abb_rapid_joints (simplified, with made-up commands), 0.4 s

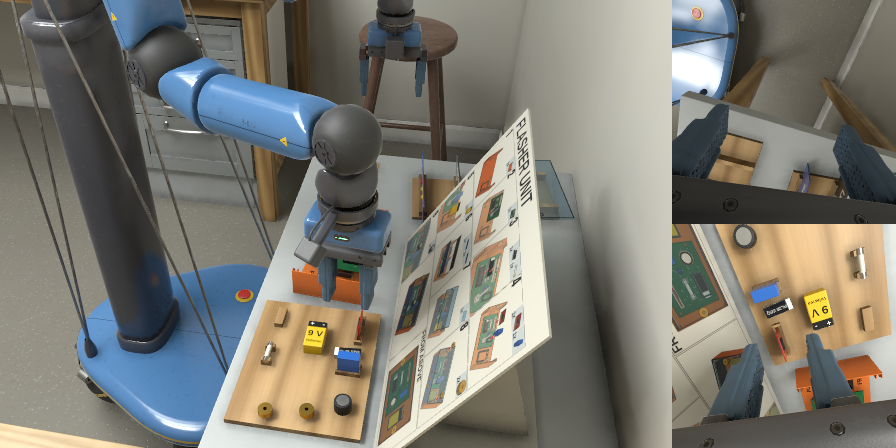R joints 31 12 86 0 -97 -114, 451 -441 110, 2 -1 -100, -99 13 -2, 40. L joints -15 3 99 0 -102 -67, 443 118 119, 0 0 -100, 99 13 0, 94. Torso joints 807. Base. Camera 541 -1037 695, -14 77 -62, 98 18 0
T_ROB_R: MoveAbsJ [31.4,11.8,86.5,0.1,-97.3,-113.8], v10, fine, tool0;
T_ROB_R: g_MoveTo 39.8;
T_ROB_L: MoveAbsJ [-15.1,3.4,98.8,-0.1,-102.5,-67.4], v10, fine, tool0;
T_ROB_L: g_MoveTo 93.9;
Set_torso [807.3];
Set_base [0.0,0.0,0.0];

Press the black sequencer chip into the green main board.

T_ROB_R: MoveAbsJ [33.2,15.0,75.4,-0.2,-90.7,-127.8], v150, fine, tool0;
Set_base [-0.1,-0.2,0.0];
